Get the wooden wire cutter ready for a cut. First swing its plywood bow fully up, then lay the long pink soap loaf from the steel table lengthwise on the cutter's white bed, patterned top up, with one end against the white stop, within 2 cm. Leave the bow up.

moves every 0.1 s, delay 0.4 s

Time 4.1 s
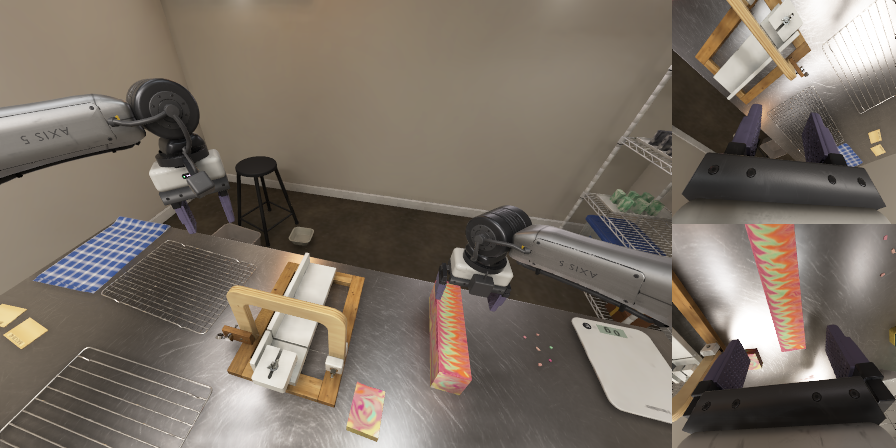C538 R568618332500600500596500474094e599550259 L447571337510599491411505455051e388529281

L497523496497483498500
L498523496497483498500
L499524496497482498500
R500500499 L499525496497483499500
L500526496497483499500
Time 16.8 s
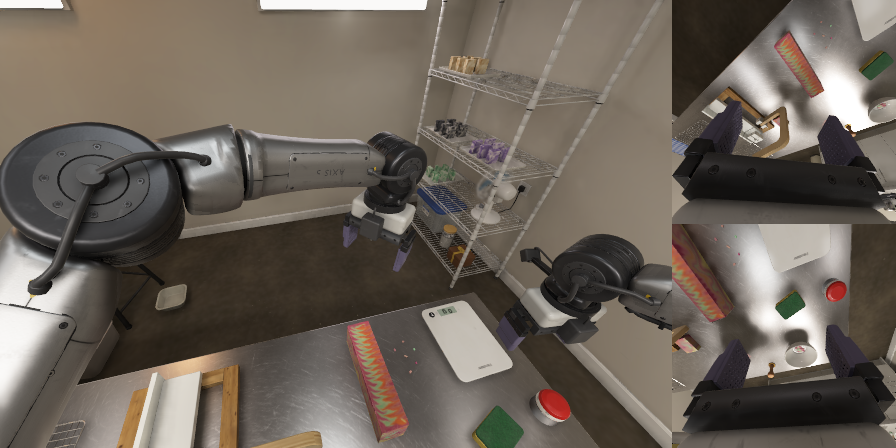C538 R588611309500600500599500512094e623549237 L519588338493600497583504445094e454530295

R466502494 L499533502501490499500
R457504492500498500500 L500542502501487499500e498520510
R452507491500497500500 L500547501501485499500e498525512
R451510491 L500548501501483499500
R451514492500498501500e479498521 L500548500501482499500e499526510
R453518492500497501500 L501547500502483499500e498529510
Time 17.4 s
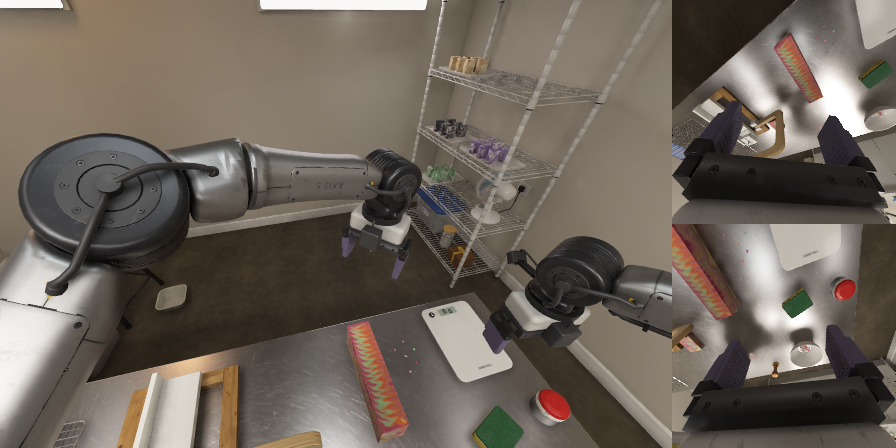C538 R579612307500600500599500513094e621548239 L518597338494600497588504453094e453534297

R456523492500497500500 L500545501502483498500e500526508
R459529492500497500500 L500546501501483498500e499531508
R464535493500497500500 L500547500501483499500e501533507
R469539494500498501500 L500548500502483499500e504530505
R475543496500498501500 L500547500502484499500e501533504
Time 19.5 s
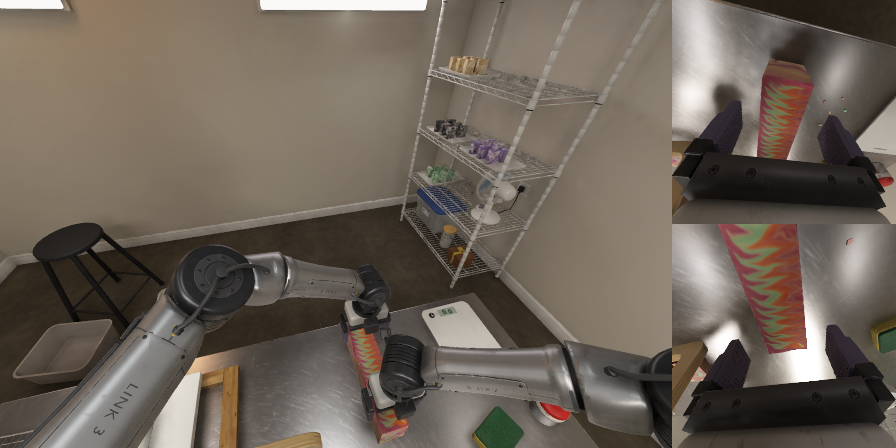C538 R530663298500600500597500526094e592572268 L519663339500600500597500526094e456575306

R500509500 L501509500
R501503500501500500465 L500503500500500500465
R500500500
hold
hold
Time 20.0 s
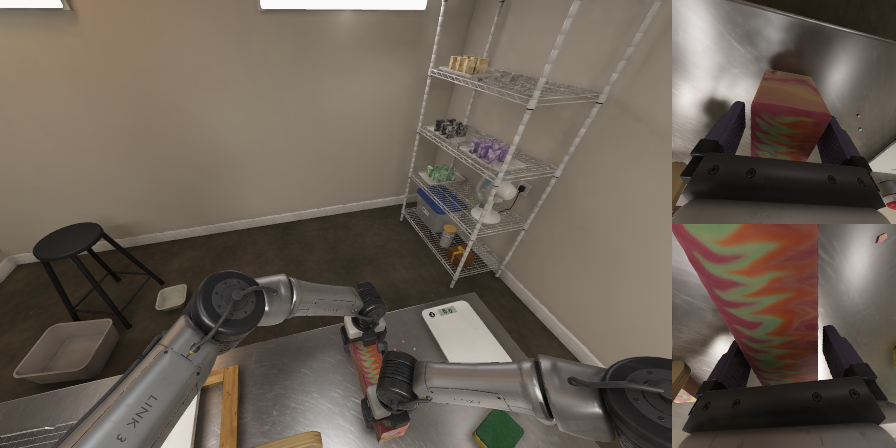C538 R530677298500600500596500526082e589581269 L519677339500600500597500526082e458587305

hold
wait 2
R500491500 L500492500
R500482501 L500483500
R500470503500501500500 L502470503500501500500
R499462504500503500500 L504461504500503500500
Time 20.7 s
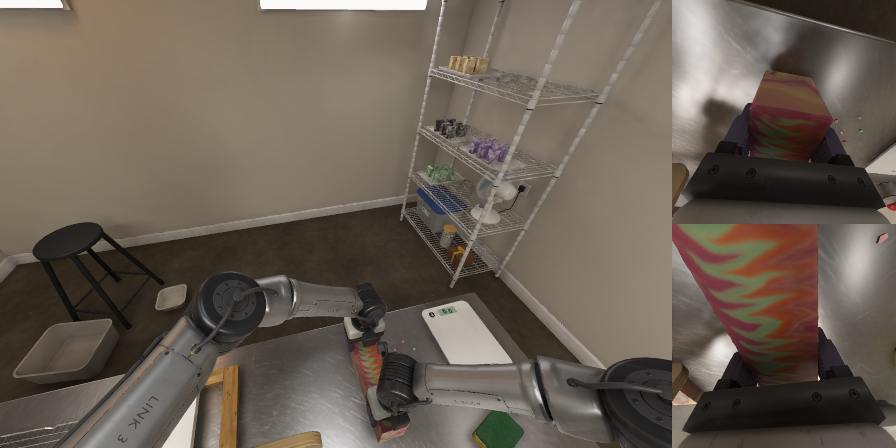C538 R530677298500600501596500526063e589582269 L519677339500600500597500526063e458588305

R496456503500508500500 L507457504500508499500
R493457502500512500500 L510457505500512499500
R492457504500514500500e498474499 L513458506500515500500
R493459507500514500500e497476499 L515460508500515500500
R496464510499513500500e498478498 L515465510500513500500
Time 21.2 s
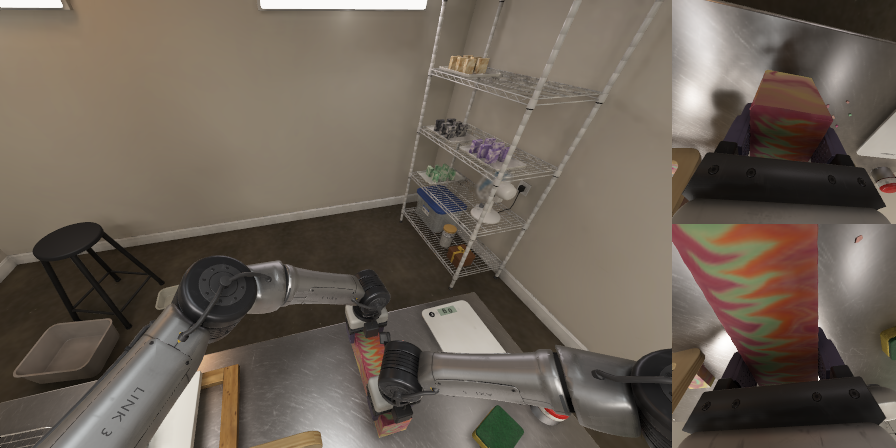C538 R529664298500600501597500523063e591575268 L519664340500600500597500523063e456580306

R499470512499510500500 L514471511500511500500
R501481513500507500500 L512481511501507500500
R503489512500504500500 L509490511501505500500
R502494508 L505496506
R501497504500501500500
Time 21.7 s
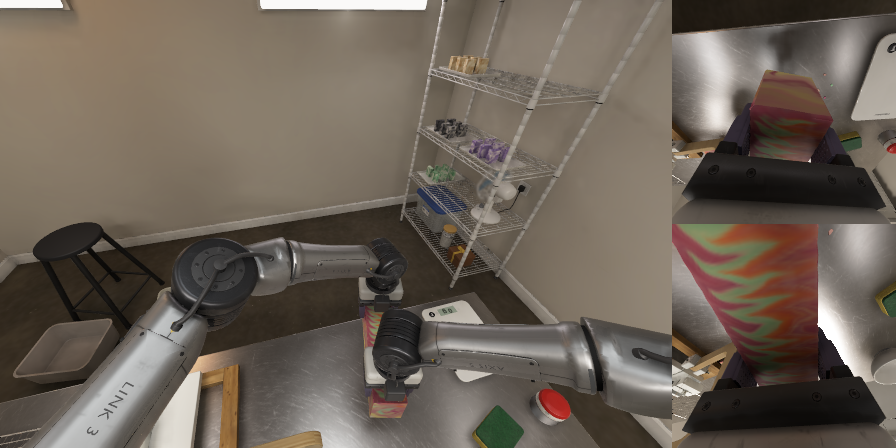C538 R526644301500600500600500497063e590562267 L527644344500600499600500497063e459571306

R500498502 L500498501
hold
B500499501
B501500505
B502502514
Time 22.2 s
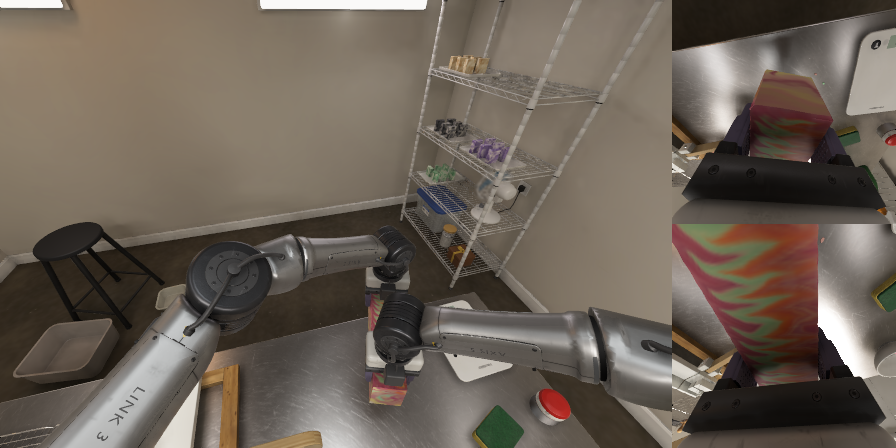C538 R526640305500600500600500491063e590559267 L530640347500600499600500491063e464571304

B504502525
B506503535
B507504544
B509504552
B510505560
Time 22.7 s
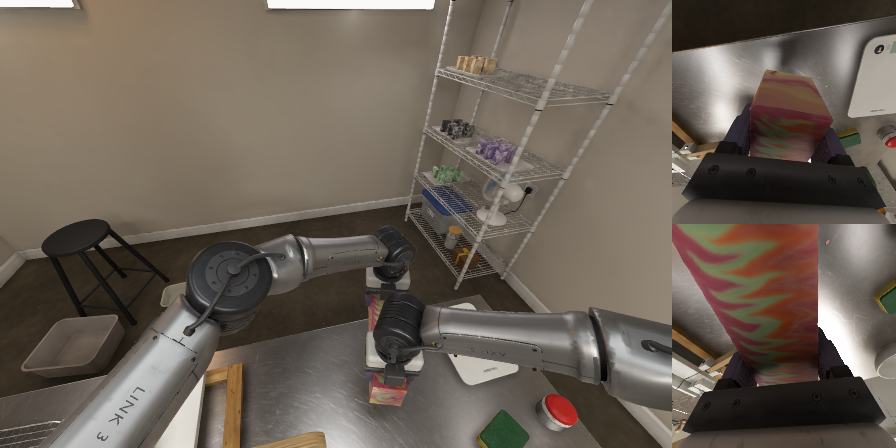C539 R526640304500600500600500491063e591559266 L530640347500600499600500491063e466571304

B512505566
B513504571
B514504574
B515503577
B516503578
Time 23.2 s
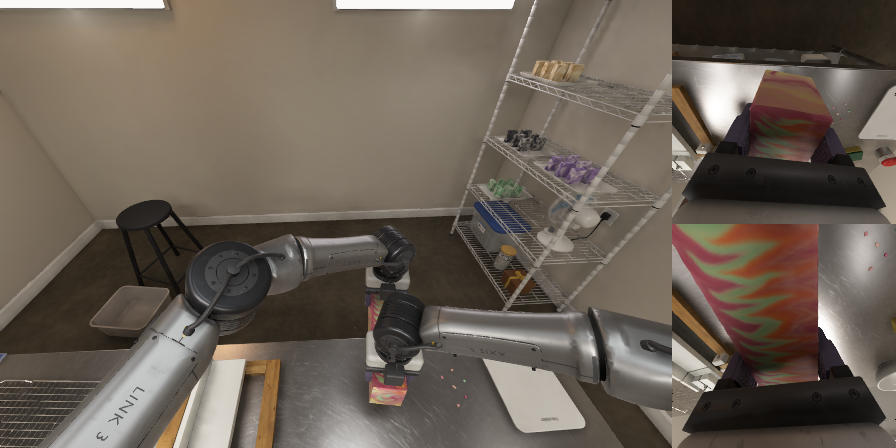C538 R526640305500600500600500491063e592559264 L530640347500600499600500491063e467571304

B516502578
B515500577
B514500574
B513499569
B512498563
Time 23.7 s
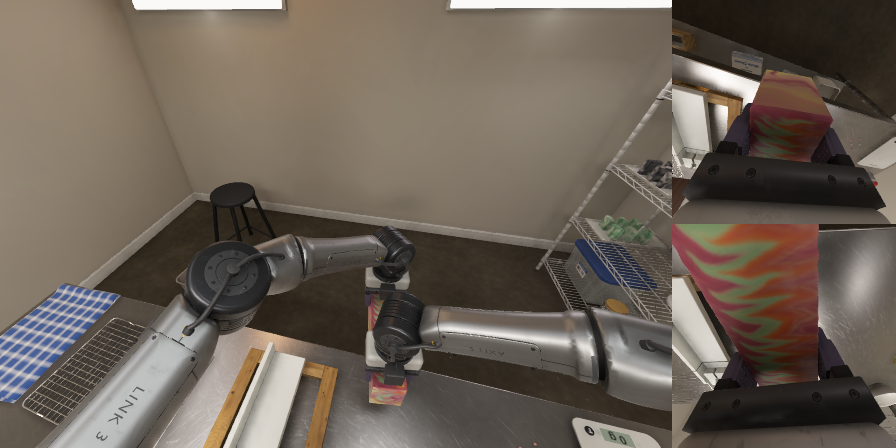C538 R526640305500600499600500492063e592560263 L530640347500600500600500491063e467571304

B511498557
B509498550
B507498541
B505498531
B504499521
